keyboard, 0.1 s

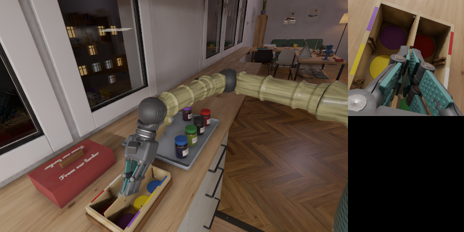R -145 403 335, -30 81 -51, -87 -1 50, 3. Base. Camera 1363, -2 46 89, 100 4 0

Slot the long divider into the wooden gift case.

> f1 z15
